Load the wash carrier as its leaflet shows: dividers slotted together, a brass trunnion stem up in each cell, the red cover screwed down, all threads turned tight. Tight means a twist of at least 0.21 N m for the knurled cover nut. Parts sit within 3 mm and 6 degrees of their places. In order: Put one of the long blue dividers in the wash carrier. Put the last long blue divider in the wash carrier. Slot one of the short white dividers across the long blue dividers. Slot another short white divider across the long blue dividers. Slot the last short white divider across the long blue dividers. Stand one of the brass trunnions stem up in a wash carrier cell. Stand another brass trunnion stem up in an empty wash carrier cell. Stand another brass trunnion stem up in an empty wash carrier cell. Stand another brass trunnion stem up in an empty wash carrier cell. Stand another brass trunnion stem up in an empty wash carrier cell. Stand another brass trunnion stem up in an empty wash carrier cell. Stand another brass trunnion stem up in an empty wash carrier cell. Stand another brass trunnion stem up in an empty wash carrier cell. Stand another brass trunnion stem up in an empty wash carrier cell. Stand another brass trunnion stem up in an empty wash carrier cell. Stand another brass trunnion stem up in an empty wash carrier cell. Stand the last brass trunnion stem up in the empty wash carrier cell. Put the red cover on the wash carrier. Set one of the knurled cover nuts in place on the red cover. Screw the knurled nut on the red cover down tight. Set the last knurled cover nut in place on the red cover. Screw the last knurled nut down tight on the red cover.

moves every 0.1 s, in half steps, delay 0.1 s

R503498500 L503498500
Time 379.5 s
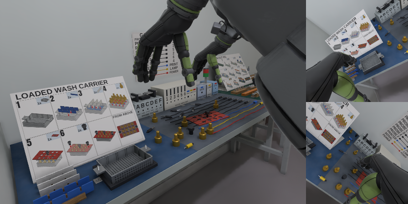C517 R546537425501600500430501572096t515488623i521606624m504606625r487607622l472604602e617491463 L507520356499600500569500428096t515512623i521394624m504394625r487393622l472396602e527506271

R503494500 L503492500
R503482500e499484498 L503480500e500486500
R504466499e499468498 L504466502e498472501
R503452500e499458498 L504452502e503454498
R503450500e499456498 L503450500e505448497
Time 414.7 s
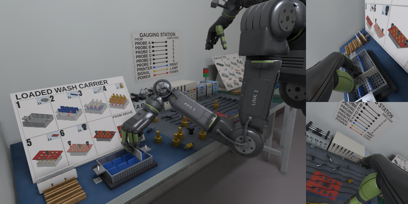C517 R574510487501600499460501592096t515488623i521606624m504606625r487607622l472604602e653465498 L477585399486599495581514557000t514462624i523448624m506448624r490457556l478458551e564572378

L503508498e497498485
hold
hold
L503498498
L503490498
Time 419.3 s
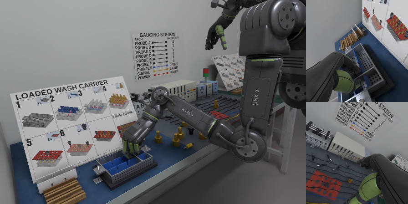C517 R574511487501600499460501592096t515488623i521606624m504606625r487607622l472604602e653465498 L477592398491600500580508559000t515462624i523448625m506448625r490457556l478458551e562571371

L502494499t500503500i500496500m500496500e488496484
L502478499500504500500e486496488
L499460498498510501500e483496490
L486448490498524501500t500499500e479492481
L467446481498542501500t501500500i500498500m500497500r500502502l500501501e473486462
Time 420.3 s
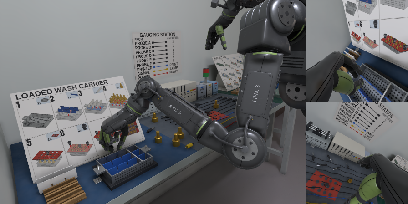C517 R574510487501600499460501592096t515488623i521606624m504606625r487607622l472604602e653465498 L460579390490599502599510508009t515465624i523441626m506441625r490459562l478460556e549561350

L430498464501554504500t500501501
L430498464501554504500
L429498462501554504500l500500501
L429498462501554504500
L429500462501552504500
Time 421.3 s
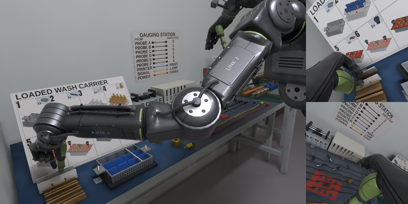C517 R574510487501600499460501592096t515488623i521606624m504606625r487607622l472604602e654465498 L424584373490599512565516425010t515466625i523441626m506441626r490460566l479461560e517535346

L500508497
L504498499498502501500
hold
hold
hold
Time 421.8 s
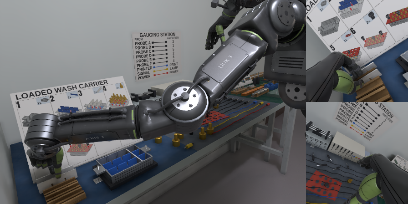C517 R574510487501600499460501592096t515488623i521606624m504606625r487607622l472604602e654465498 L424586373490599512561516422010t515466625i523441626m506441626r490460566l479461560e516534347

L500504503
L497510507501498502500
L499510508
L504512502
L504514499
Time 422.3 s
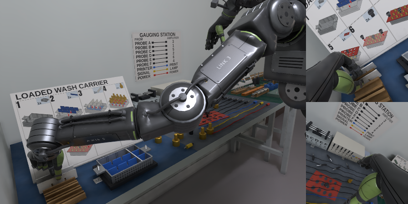C517 R574510487501600499460501592096t515488623i521606624m504606625r487607622l472604602e654465498 L423589374489599513561516423010t515466625i523441626m506441626r490460566l479461560e515535349

L504516499
hold
L504506499
Lm500498500
Lt500499499
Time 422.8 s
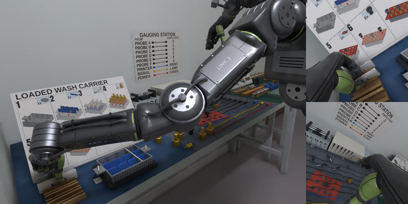C517 R574510487501600499460501592096t515488623i521606624m504606625r487607622l472604602e654465498 L423591374489598513561517423010t515466625i523441626m506442624r490460566l479461560e514535350

Lt500498500i500505500m500503501
hold
Lt500499500i500506500m500503501
Li500505500m500506500
L504500499t500495498i500502499m500500499
L503476500t500491498i499503498m500501499r500500499l500500499
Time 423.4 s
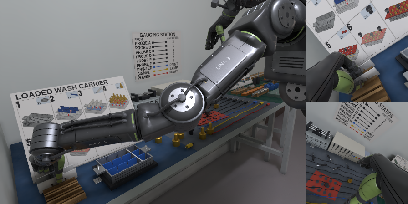C517 R574510487501600499460501592096t515488623i521606624m504606625r487607622l472604602e654465498 L423591374489599513561517423004t515466625i524448626m506448625r490460566l479461560e514535350

L504452499500498500500t501486496i499503497m500502497r500500497l501500497
L514434495498486501500t501487496i499505498m500504498
L529434492498472501500i499506498m500505498r500500497
L548450488498458501500r500500497l501500497
L561470486498452501500
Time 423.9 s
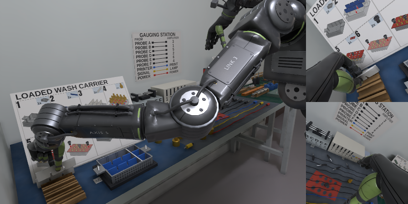C517 R574510487501600499460501592096t515488623i521606624m504606625r487607622l472604602e654465498 L427579373487599510572516432000t515462624i524448625m506447624r490460563l479461557e526537337

L571484486498448501500r500500497
L578492489498442501500r500499497l500500498e584546480
L579496498498440501500
L579498508498442501500
L576498525497442500500r500499498l500499498
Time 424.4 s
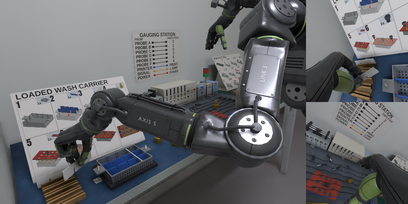C517 R574510487501600499460501592096t515488623i521606624m504606625r487607622l472604602e654465498 L444576370483599501595516472000t515462624i523449625m507448624r490460559l479461553e544547332

L570498541497440500500
L561500552496440498500
L554500562498440497500r499499499l500499499
L548500569498440497500
L545502571498442497500
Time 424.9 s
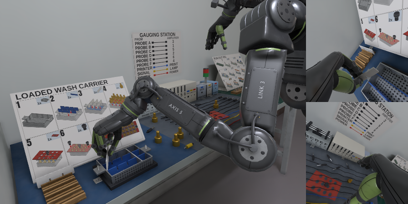C517 R574510487501600499460501592096t515488623i521606624m504606625r487607622l472604602e653465498 L464576382487599489593516532000t515462624i523449625m507448624r490458557l478459551e549563355

L536512558498454497500e473516580
L524524537498468497500
L514520517498482497500
L507508507
hold
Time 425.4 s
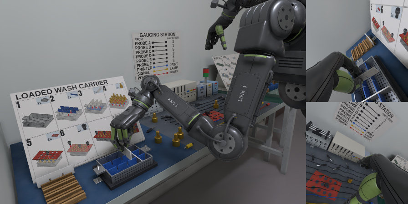C517 R574510487501600499460501592096t515488623i521606624m504606625r487607622l472604602e653465498 L470581393492598484578516560000t515462624i523449625m507448624r490458556l478459551e547566367

hold
L499496498498496494500
L497498500496492491500e486500532
L497502500497494492500
L502508499e508506521
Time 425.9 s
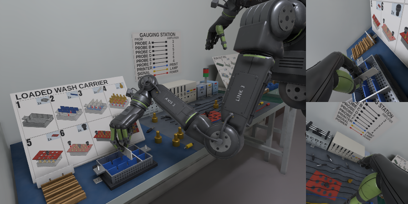C517 R574510487501600499460501592096t515488623i521606624m504606625r487607622l472604602e653465498 L470581393498598482577513563000t515462624i523449625m507448624r490458556l478459551e545567371

L502508499
L503508500
L503506500t502489497i499505498m499505497r500499499l500499500
L502506499
L501504502
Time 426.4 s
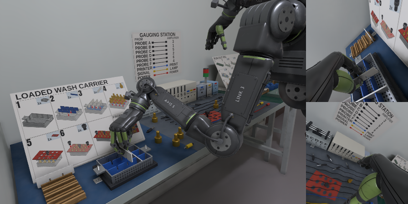C517 R574510487501600499460501592096t515488623i521606624m504606625r487607622l472604602e653465498 L470584393499598482577513563000t515462624i524449625m506448624r490458556l478458551e547567373

L500502503
L501500502503500505500
L503502498509500509500
L505504497510500508500
L503502498509500506500
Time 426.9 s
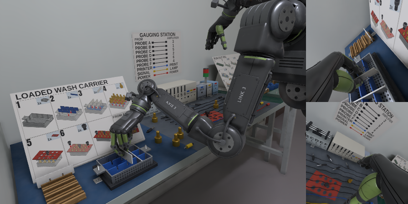C517 R574510487501600499460501592096t515488623i521606624m504606625r487607622l472604602e653465498 L470585393495599486576513564000t515462624i524449625m506448624r490457556l478458551e550568372

L503502498
L503502498
hold
hold
L503498500
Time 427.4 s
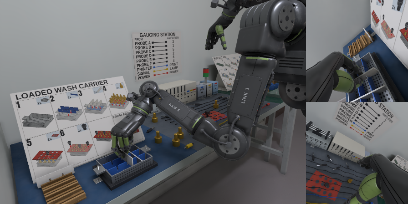C517 R574510487501600499460501592096t515488623i521606624m504606625r487607622l472604602e653465498 L470586393493599488576513564000t515462624i524449625m506448624r490457556l478458551e551569371

hold
hold
L502502499497498500500
L500506497496498501500
L500510497
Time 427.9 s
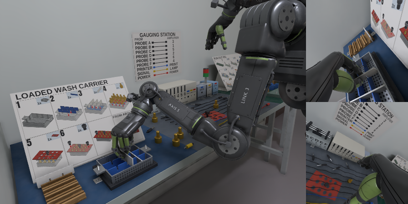C517 R574510487501600499460501592096t515488623i521606624m504606625r487607622l472604602e653465498 L470587393493599487575514564000t515462624i524449625m506448624r490457556l478458551e551569372

L502514499
L502514499
L502514499
L502512499
L502508499
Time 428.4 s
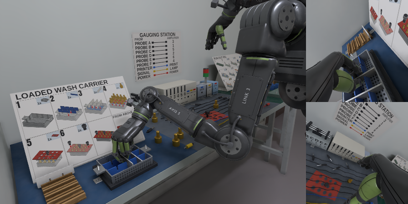C517 R574510487501600499460501592096t515488623i521606624m504606625r487607622l472604602e653465498 L470591393493599486575514564000t515462624i524449625m506448624r490457556l478458551e553569372

L502504499
hold
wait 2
Lt501494498i499502499m500502499
L502496499500498500500t500499500i500501500m500501500
Lt500502500i500498500m500498500
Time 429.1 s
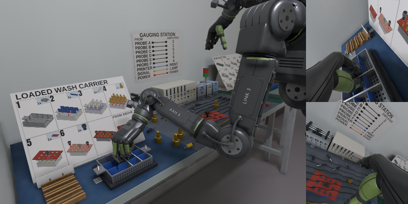C517 R574510487501600499460501592096t515488623i521606624m504606625r487607622l472604602e653465498 L470592393493599486575514564000t515462624i524449625m506447624r490457556l478458551e553569372

L502494499500502500500t500504500i500496500m500496500
L502476499500506500500
L500458497500510500500
L488448494501528502500i500497500r500501501l500501501e483488465
L470448489501546502500t500499500i500497500m500498500r500501502e479480442
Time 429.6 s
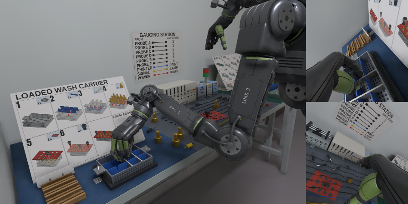C517 R574510487501600499460501592096t515488623i521606624m504606625r487607622l472604602e653465498 L469586392492599487579514559007t515466625i524445625m506443624r490457556l478458551e551568368

L452460485501554502500t500499500m500498501r500502506l501502505
L443476482501556502500i500498501r500501504l501501503
L437488481503556500500m500499501l501501506
L435494480504556502500r500502503
L435496480504556502500r500502503l501501504
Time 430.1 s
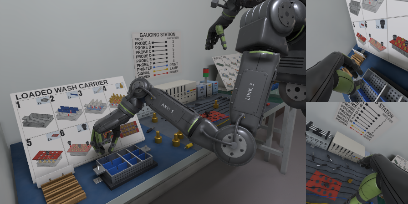C517 R574510487501600499460501592096t515488623i521606624m504606625r487607622l472604602e653465498 L454579388487599494598514512010t515466624i524441626m506441625r490459561l478460556e544560351

L436498479503556500500r500501503l500500502
L433498478503556500500r500500502l500500501
L433498478504554502500
L435498477506554501500r500499501
L435500477504554499500r500499501
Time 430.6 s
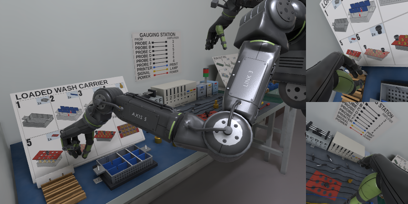C517 R574510487501600499460501592096t515488623i521606624m504606625r487607622l472604602e654465498 L435579383486599503591514461010t515466624i524441626m506441625r490461565l478461559e531545340

L439504479503550500500r500499501
L447510484503544500500
L458518486503540500500
L474528491501534502500
L488526496501522502500
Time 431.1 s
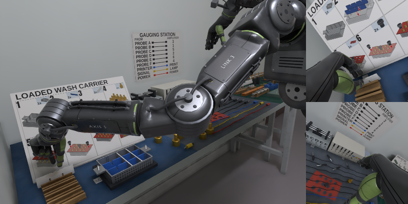C517 R574510487501600499460501592096t515488623i521606624m504606625r487607622l472604602e654465498 L420583379490599511567515427010t515466624i524441626m506441625r490460566l478461559e513533350

L498512497501510502500
hold
hold
hold
hold
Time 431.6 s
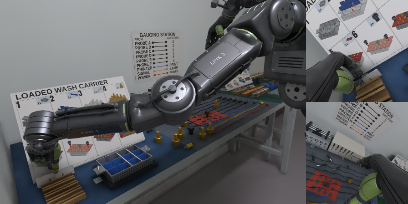C517 R574510487501600499460501592096t515488623i521606624m504606625r487607622l472604602e654465498 L419586378490599513561516422010t515466624i524441626m506441625r490460566l478461559e511532352

hold
hold
hold
L504500502
L503506505498500501500
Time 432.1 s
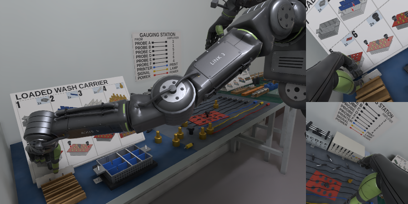C517 R574510487501600499460501592096t515488623i521606624m504606625r487607622l472604602e654465498 L419586379490599513561516423010t515466624i524441626m506441625r490460566l478461559e511532353

L503510505
L506512501
L504514499
L504516499
L504508499
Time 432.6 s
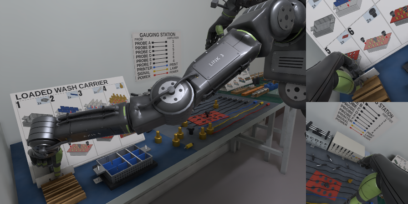C517 R574510487501600499460501592096t515488623i521606624m504606625r487607622l472604602e654465498 L419591379489599512561516422010t515466624i524441626m506441625r490460566l478461559e510533355

L504500499
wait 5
L503494498
hold
L504496499
hold
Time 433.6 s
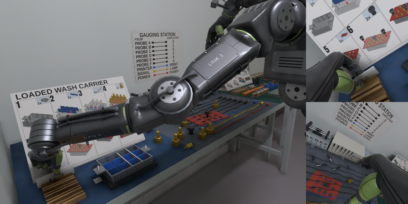C517 R574510487501600499460501592096t515488623i521606624m504606625r487607622l472604602e654465498 L419591379489599512561516422010t515466624i524441626m506441625r490460566l478461559e510532355

hold
Lt500495500i500506500m500505500
hold
Lt500495500i500507500m500505500
Lt500495500i500505500m500505500
L504484499t500495498i499504498m500502498
L504464499t501490496i498505497m500503497r500500498l501500498
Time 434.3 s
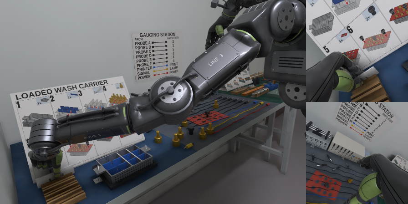C517 R574510487501600499460501592096t515488623i521606624m504606625r487607622l472604602e654465498 L419591379489599512561516422000t515462625i524447627m506447626r490460566l478461559e510532355

L507444495500492500500t502485494i498505497m500504497r500500497
L514432492500478500500i499502498l501500497
L531442485498464501500t503484494i500503498m499506498r500500497
L547460477498454501500t503484495r500500497l501500498
L559478473498448501500t503485495l500500498
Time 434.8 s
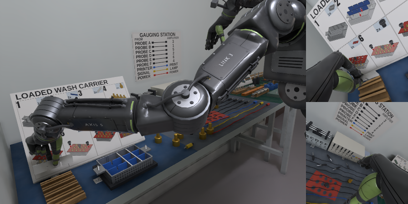C517 R574510487501600499460501592096t515488623i521606624m504606625r487607622l472604602e654465498 L422578378488599509572515432000t514462624i523450625m506447625r490460563l479461556e518534343

L565488471498444501500r500500497l500500498e576538459
L568492474498442501500
L569496483498440501500m500505498r500499497l500499498
L572498498497440500500
L572500515497440500500
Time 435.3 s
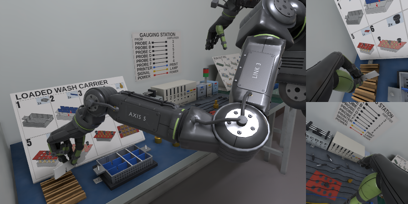C517 R574510487501600499460501592096t515488623i521606624m504606625r487607622l472604602e654465498 L441576370484599498597516483000t514462625i524451625m506447625r490460558l479460553e542547334

L566498532497442500500r500499498l500499498
L559500546496442498500
L554502555496440498500
L550502558498440497500t504484495r499498499
L545508554497446495500
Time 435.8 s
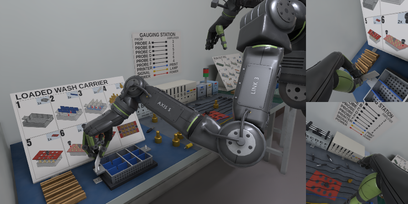C517 R574510487501600499460501592096t515488623i521606624m504606625r487607622l472604602e654465498 L458576380487598488591516537000t514462625i524451625m506447625r490459556l478459551e542559351

L532520539498462497500
L521524522498476497500
L511514509
hold
hold
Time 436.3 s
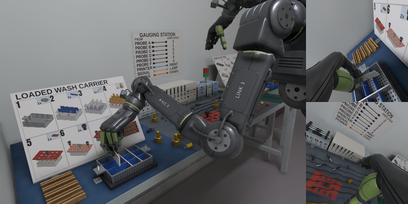C517 R574510487501600499460501592096t515488623i521606624m504606625r487607622l472604602e653465498 L464580387493598484579516560000t514462625i524450625m506447625r490457556l478459551e541562360

hold
hold
hold
L500498500
L500500500
hold
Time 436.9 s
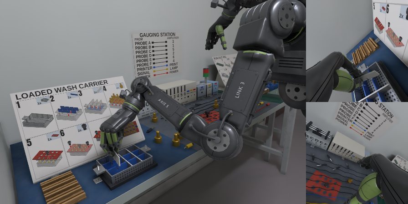C517 R574510487501600499460501592096t515488623i521606624m504606625r487607622l472604602e654465498 L463581387493598484579515560000t514462625i524450625m506447625r490457556l478459551e541562361

hold
hold
L502496499502490499500
L499496498505482497500e484498519
L496496498508478497500
L496498498505480497500
